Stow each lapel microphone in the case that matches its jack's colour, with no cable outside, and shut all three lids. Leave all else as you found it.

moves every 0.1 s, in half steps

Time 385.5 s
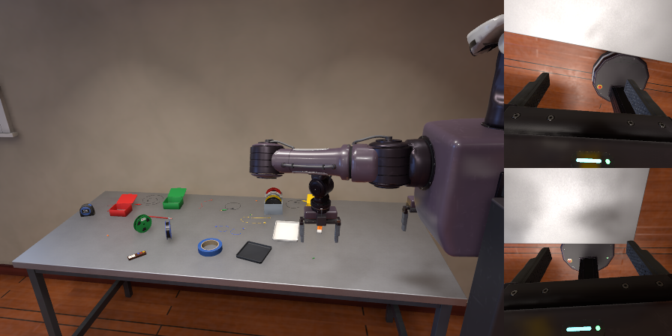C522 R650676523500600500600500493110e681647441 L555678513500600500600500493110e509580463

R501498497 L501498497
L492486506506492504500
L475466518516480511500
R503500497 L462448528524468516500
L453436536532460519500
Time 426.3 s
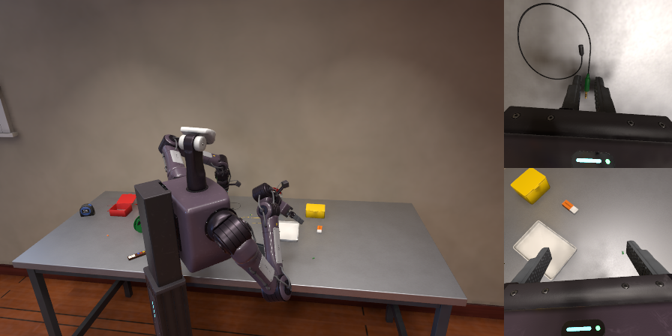C522 R539687575560571537552500415110e515716497 L454730676500600500504500400019e396623646

hold
hold
hold
hold
hold
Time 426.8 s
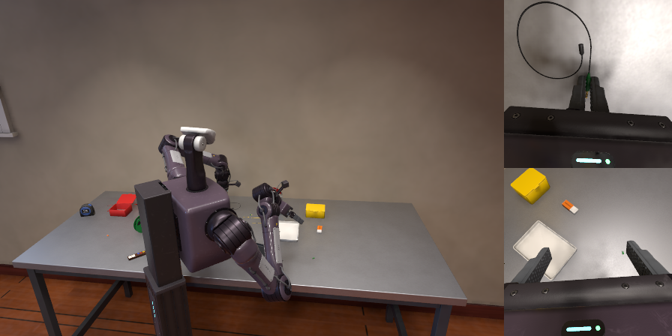C522 R539687575560571537552500415110e515716497 L453730676500600500504500400006e395623646

hold
hold
L499474498
L501448497
L500416496e494460476
L497396497502496499500e493450468
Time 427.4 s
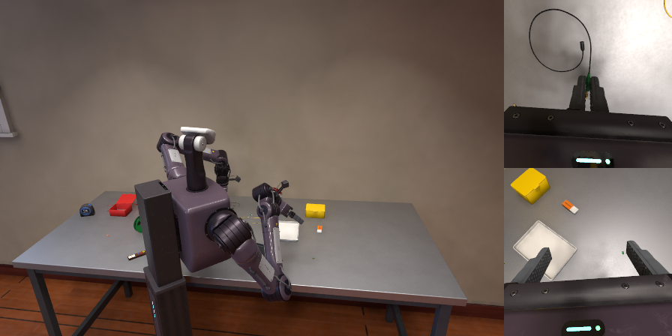C522 R539687575560571537552500415110e515717497 L454720676500600500504500400006e394618643

L497386499502494499500
L498384501499494498500
L498386501498492496500e502446460
L498388501502492495500e504440450
L498388501504494489500e494454452
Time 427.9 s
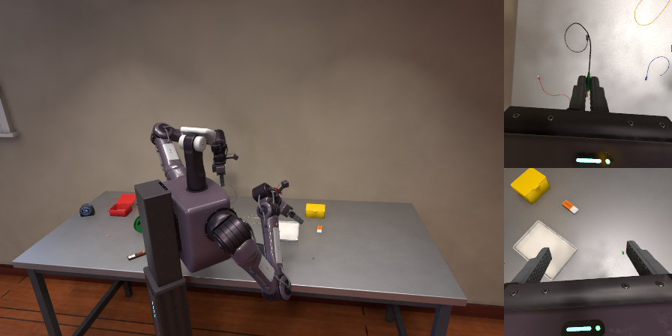C522 R539687575560571537552500415110e515717498 L453689677503600502511501401006e391604631

L498390501504494485500
L499392503507494475500
L497396503508492468500
L484398507509492466500
L466406508509494466500
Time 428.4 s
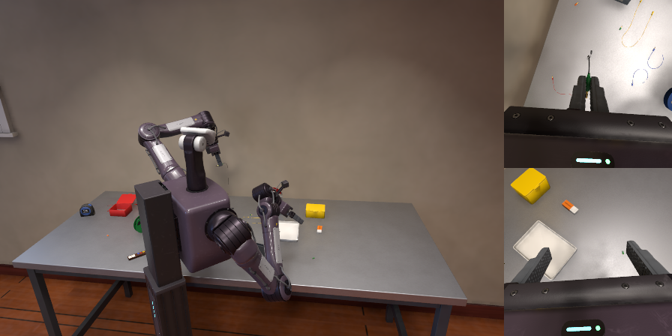C522 R539687575560571537552500415110e515717498 L452660678527596509518504402006e378603619

L442424512506494464500
L420448516504496463500e430548456
L403474519501496462500e434554455
L397492519499496463500
L397500519495496465500
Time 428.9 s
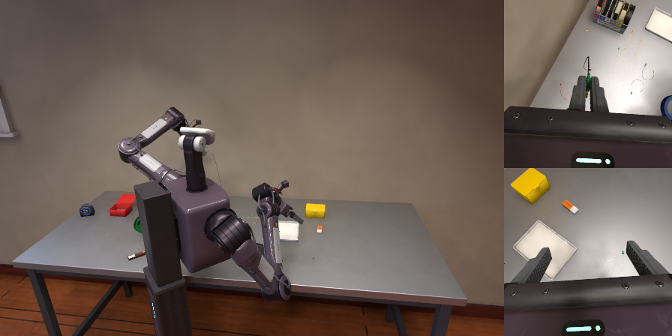C522 R539687575560571537552500415110e515717498 L430648683559580513523499403006e359617607

L398500517491498465500
L398500517487500466500
L395500516485502472500
L392498517490498487500
L388494519495494504500
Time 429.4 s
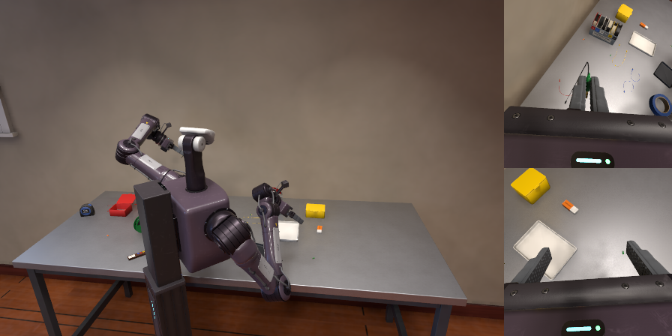C522 R539687575560571537552500415110e515717498 L401649689578562507522483404006e361614605

L387490517498494521500
L389488516497494534500
L403488512495494537500
L423490510494496536500
L456496504495498524500
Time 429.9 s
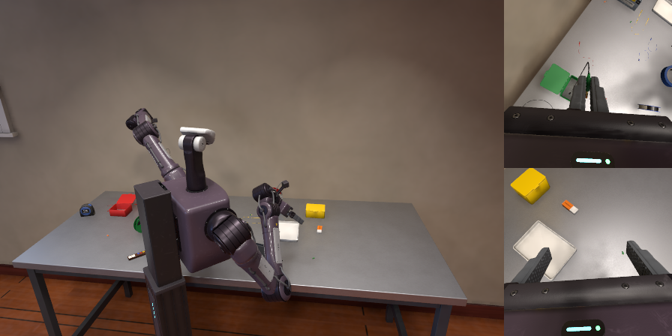C522 R539687575560571537552500415110e515717497 L373646693558581508531486406006e381598615

hold
hold
hold
hold
hold
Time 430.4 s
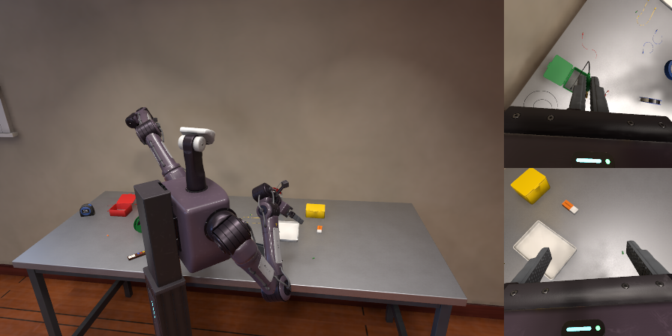C522 R539687575560571537552500415110e515717498 L371646694555583507532487406006e382597616

hold
hold
hold
hold
L501498497
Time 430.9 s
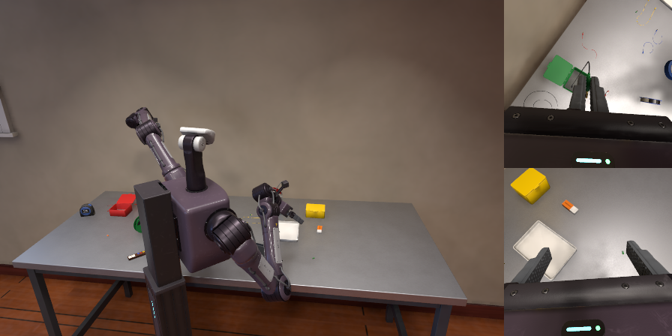C522 R539687575560571537552500415110e515717498 L372646694555583507532487406006e382597616

hold
hold
hold
hold
hold
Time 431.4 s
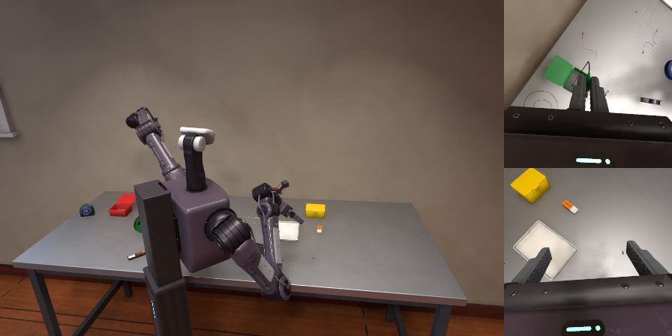C522 R539687575560571537552500415110e515717498 L372646694555583507532487406006e382597616

hold
hold
hold
hold
hold
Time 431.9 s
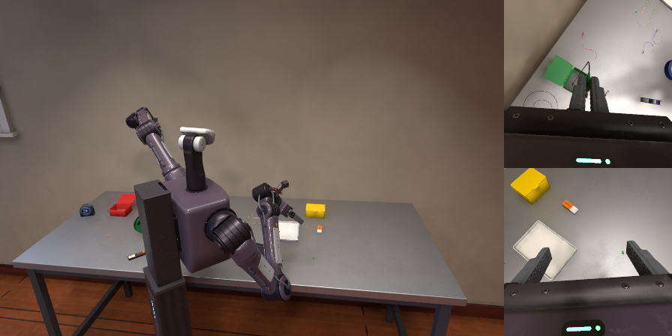C522 R539687575560571537552500415110e515717498 L372646694555583507532487406006e382597616

hold
hold
hold
hold
hold
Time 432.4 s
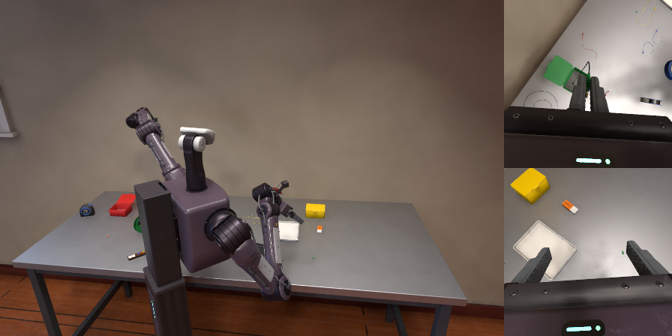C522 R539687575560571537552500415110e515717498 L372646694555583507532487406006e382597616

hold
hold
hold
hold
hold
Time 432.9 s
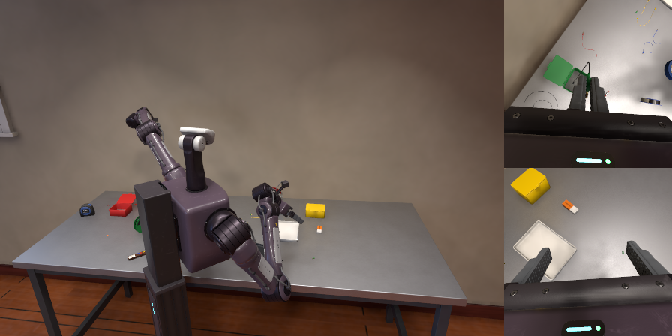C522 R539687575560571537552500415110e515717498 L372646694555583507532487406006e382597616

hold
hold
hold
hold
hold
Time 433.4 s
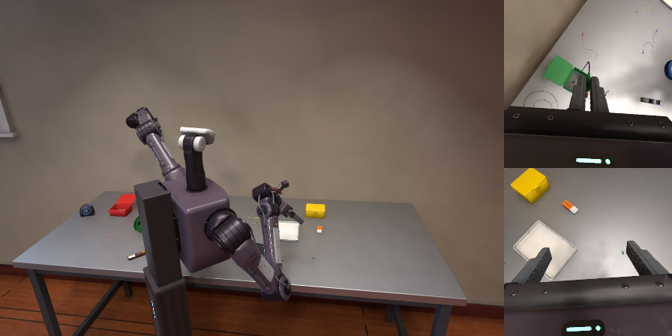C522 R539687575560571537552500415110e515717498 L372646694555583507532487406006e382597616

hold
hold
hold
hold
hold
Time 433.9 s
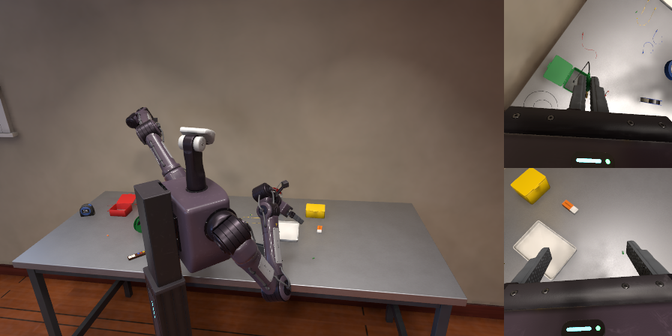C522 R539687575560571537552500415110e515717498 L372646694555583507532487406006e382597616

hold
hold
L512524523522534514500
L527548547541570528500
L531558545545582533500
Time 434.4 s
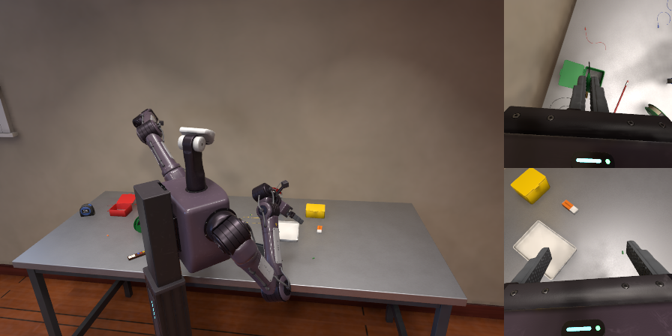C522 R539687575560571537552500415110e515717498 L375653700546589506499507400006e383598617

L521556532543586533500
L499550512539590535500
L472546501535592535500
L440552513529596531500
L419562534524596529500
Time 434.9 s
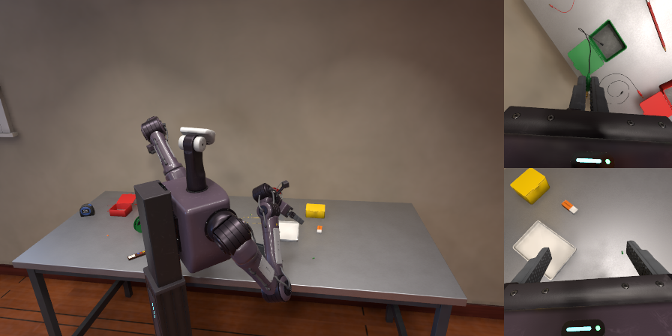C522 R539687575560571537552500415110e515717497 L368668706522597506420522444006e387596618

L424574546516584526500
L447578548509568525500
L485574540502540523500
L521566532499506522500
L550558530498458521500
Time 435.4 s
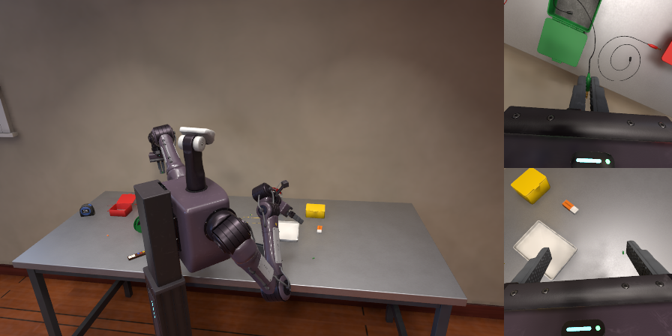C522 R539687575560571537552500415110e515717497 L363688718503600504403503477006e393606634

L567554527498418516500
L565546519499402507500
L559538509501398497500
L546528501502398495500
L535524489502408495500
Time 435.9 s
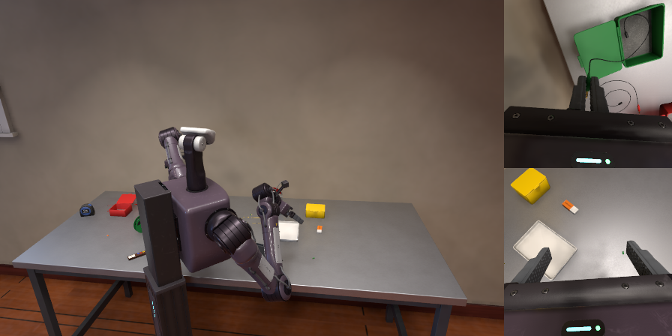C522 R539687575560571537552500415110e515717497 L379700722497600502460500408006e398612641

L521526464
L509530441498504496500
L497532429497552497500
L490540423497580497500
L487544427497582499500
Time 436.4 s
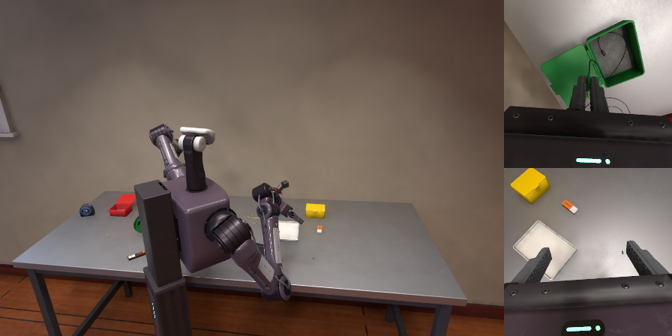C522 R539687575560571537552500415110e515717497 L380710706500600500435500424006e391607633

L489546435499568498500
L493542449500544500500
L496538462500526500500
L497536479500512500500
L499538492
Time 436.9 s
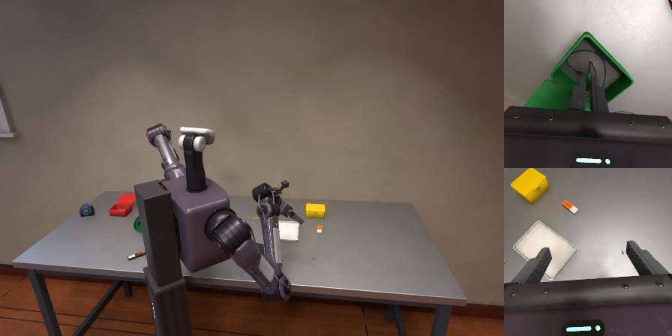C522 R539687575560571537552500415110e515717498 L378721696500600500415500447006e388605630

L498538496
L499536498500498500510e502520519
L499520498502500499509
hold
hold
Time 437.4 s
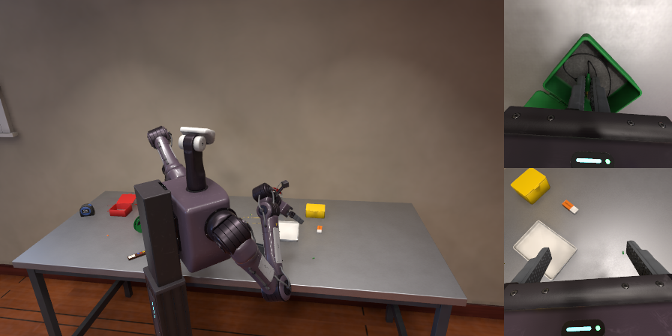C522 R539687575560571537552500415110e515717497 L378728696500600500415500447015e388609633

hold
hold
L499496498
L499480498
L500458496500496500500
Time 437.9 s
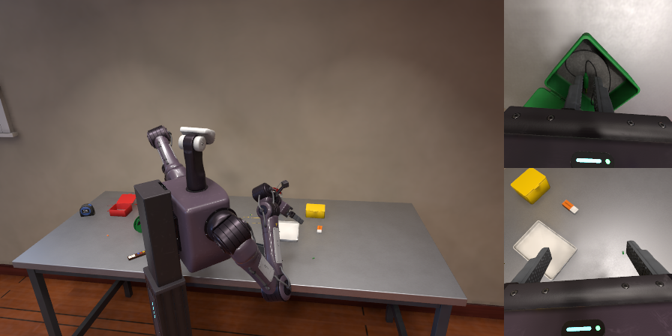C522 R539687575560571537552500415110e515717497 L378725696500600500415500447015e388608632

L501436497500480500500
L503426497500462500540
L505422498500444500540
L508424499501430502540
L512430501502430504540
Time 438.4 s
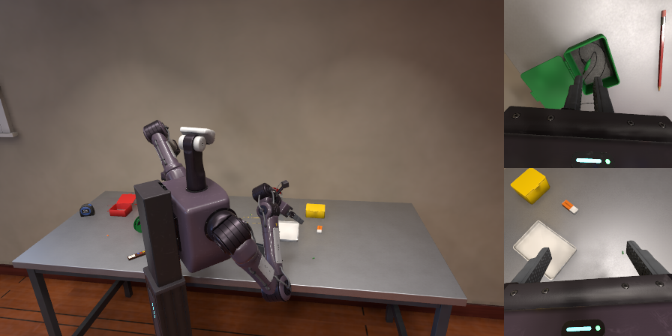C522 R539687575560571537552500415110e515717497 L380705696499600501449500414016e387600624

L512440501504440505540
L506464499503464503540
L503488497500488500540
L499498498500500500540
L499500498500502500540
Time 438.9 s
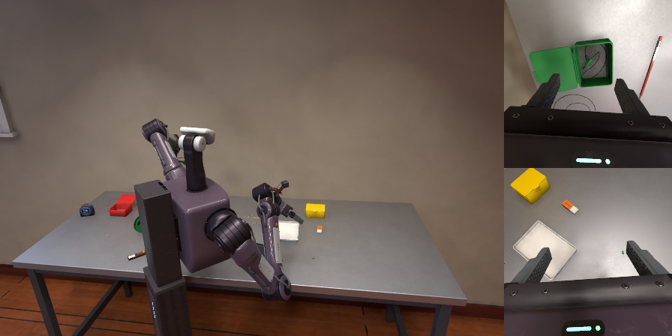C522 R539687575560571537552500415110e515716497 L381699697497600502469501405087e387598621

L498498496500500500530
hold
hold
hold
hold
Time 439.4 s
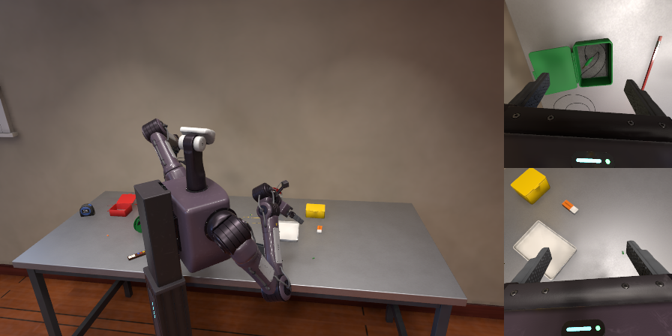C522 R539687575560571537552500415110e515717497 L381699696497600502470501405110e387598621

hold
hold
hold
hold
hold
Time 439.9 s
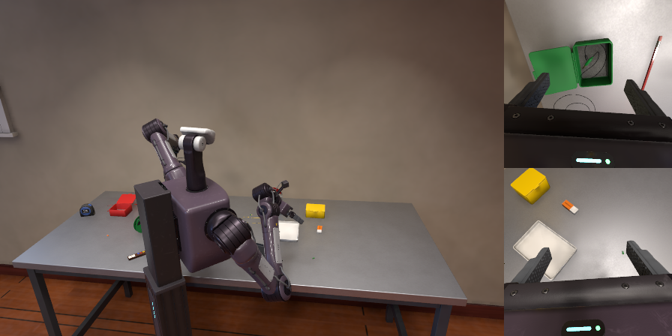C522 R539687575560571537552500415110e515717497 L381699696497600502469501405110e387598621

hold
L499496498
hold
hold
hold
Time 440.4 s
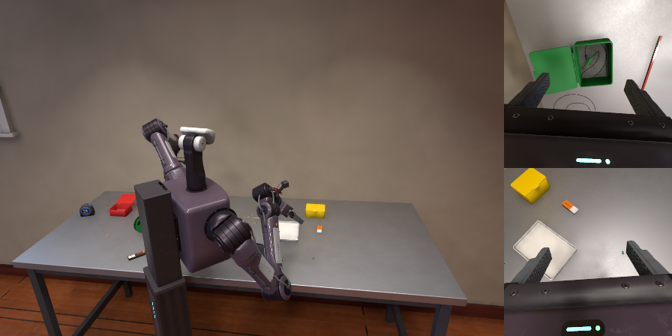C522 R539687575560571537552500415110e515717497 L381699696497600502469501405110e387598621

hold
hold
hold
hold
hold
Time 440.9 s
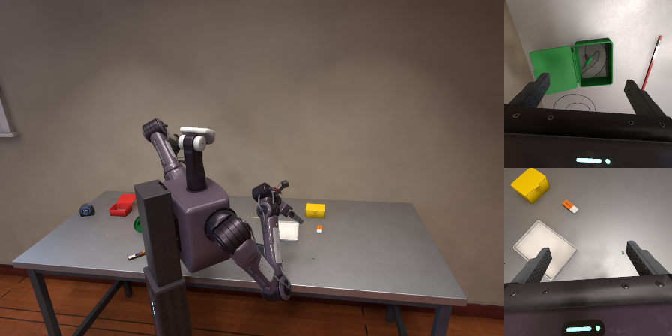C522 R539687575560571537552500415110e515717497 L381699696497600502469501405110e387598621

hold
hold
hold
hold
hold
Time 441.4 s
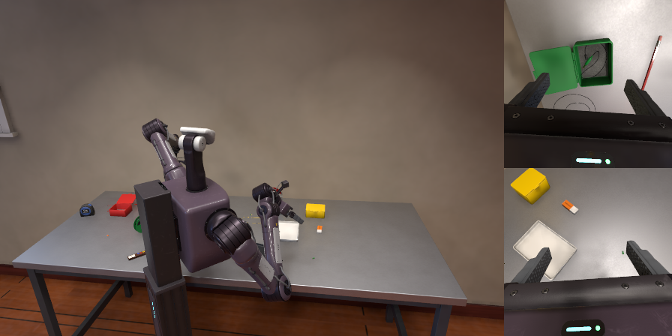C522 R539687575560571537552500415110e515717497 L381699696497600502469501405110e387598621

hold
hold
hold
L496506521496494500500
L494514546493488499500
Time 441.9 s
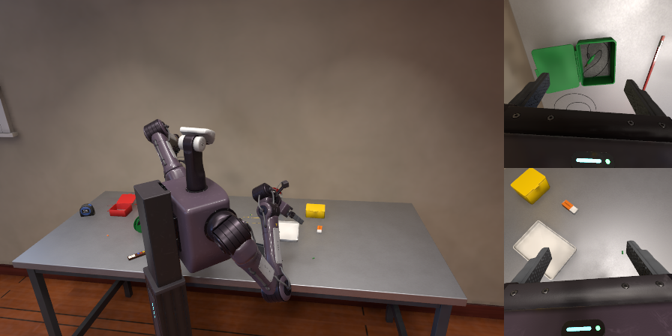C522 R539687575560571537552500415110e515716497 L380700700497600500472499404110e388599624

L496524570490482498500
L494532577488478499500
L495546553488480499500
L497556523491484500500
L498556501496490500500
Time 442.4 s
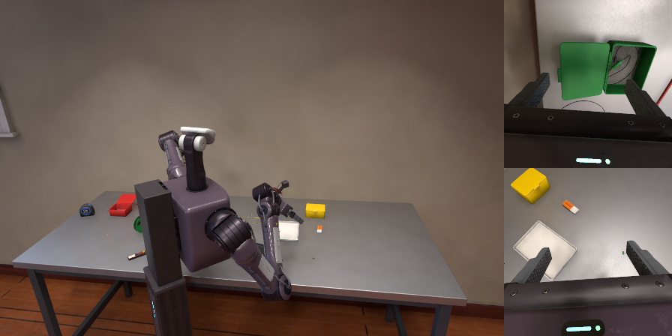C522 R539687576560571537552500415110e515717497 L380712714499599489489489401110e397617643

L498554490
L498550486
L500542485
L498520486
L499498487
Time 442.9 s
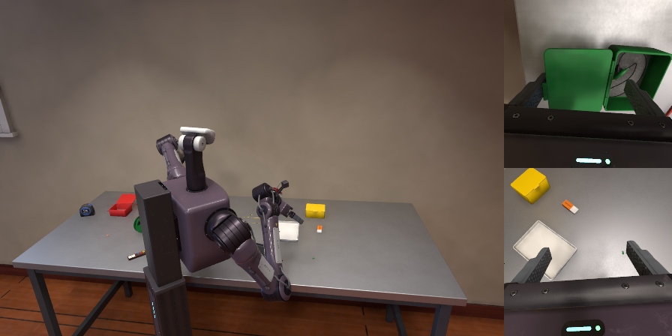C522 R539687575560571537552500415110e515717497 L379723711499599489490489401110e393622644

L499480487
L499474487
L497470488
L498468486
L499464483
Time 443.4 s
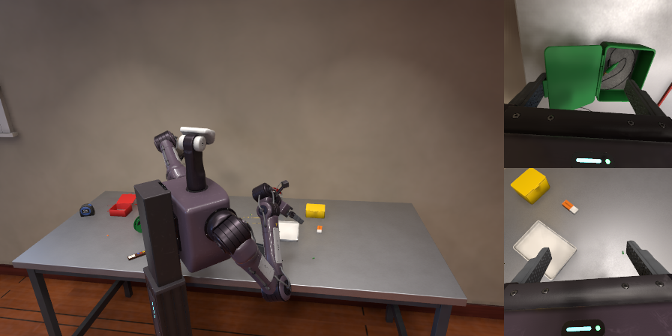C522 R539687575560571537552500415110e515717497 L379715709499599489490489401110e392617641

L498462481
L497462479504500500500
L497464477506500499500
L496466471506500499500
L496468467506500499500e488466464
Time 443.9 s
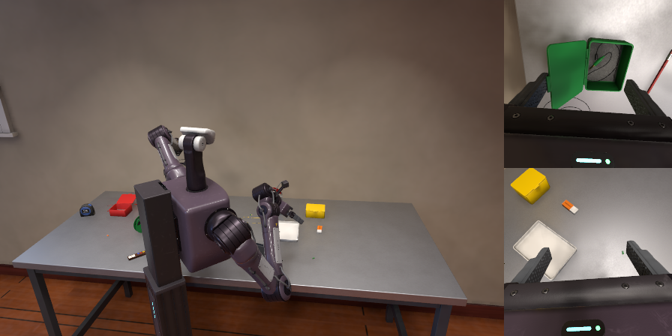C522 R539687575560571537552500415110e515717497 L378706703499600494490494401110e389608633

L496472467508500499500
L495476465508500499500
L496484460506500499500
L496490456504500500500
L494494448
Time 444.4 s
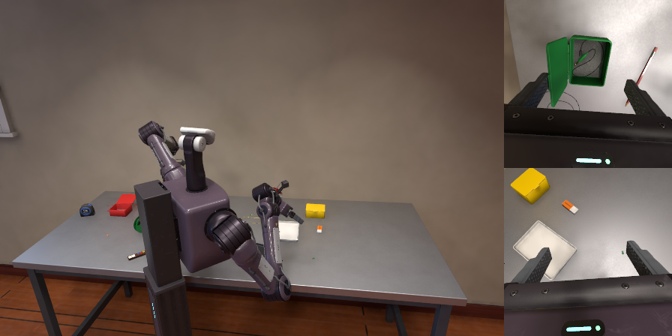C522 R539687575560571537552500415110e515717498 L377702692500600500490500401110e383600621

L494498441
L494506446
L495514454
L496522460
L495530463
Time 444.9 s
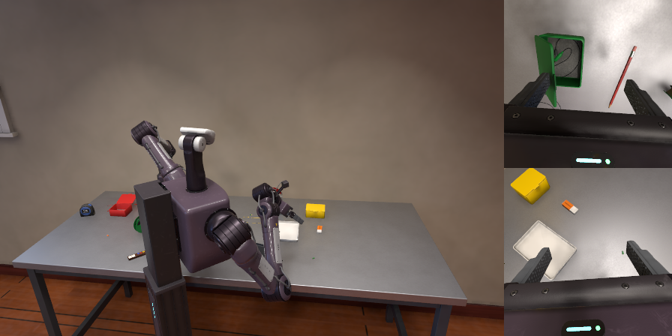C522 R539687575560571537552500415110e515717498 L376706680500600500490500401110e379598611

L497536469
L498540475
L497544484
L499544492502500499500
L500534496
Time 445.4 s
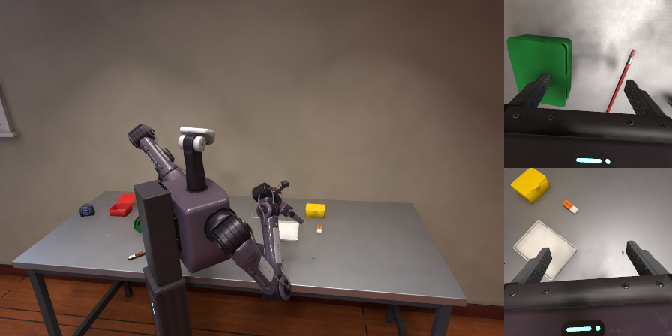C522 R539687575560571537552500415110e515717498 L376718676500600500489500401110e375601612

L498520496
L498508496
L501498497
L501474497
L499446498498500501500
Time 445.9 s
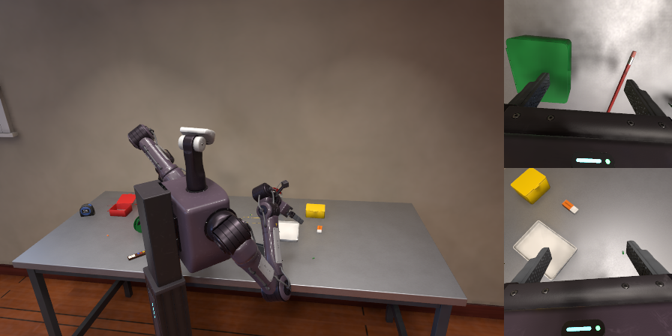C522 R539687575560571537552500415110e515717498 L375716676500600500490500401110e374602612

L498424495494500501500
L499418494489500500500
L500446496491500500500
L501482497
hold
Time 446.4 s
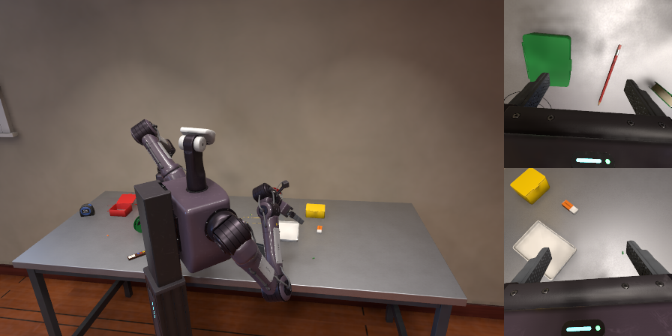C522 R539687575560571537552500415110e515717498 L376703675500600494490495401110e379596609

hold
hold
hold
R501498497 L499496498
R499492498e500490500 L499490498e493498503
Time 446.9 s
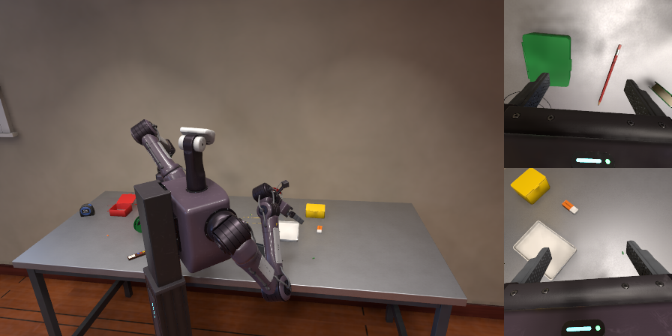C522 R539686575560571537552500415110e515717498 L376703675500600494490494401110e379596609

R498482496e500480500 L499482498e492488501
R498474496e502474499 L499474498e497476503
R498468496e500466500 L498466496e502468504
R499460498e501460502 L499458498e501462502
R499452498e501456508 L499452498e501458502
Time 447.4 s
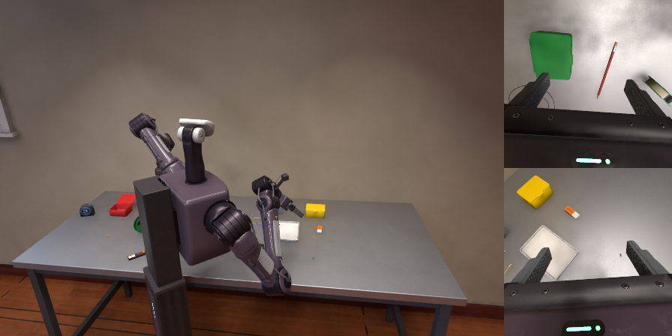C522 R539678575560571537552500415110e515709498 L375694675500600494490495401110e379588609

R501446497e507452510 L499446498e504456498
R500452496e502456505 L498452496e502458499
R498456496e503458501 L500456496e501460502
R498456496e501456502 L501456497e502458504
R498458496e498458501 L499456498e502458504
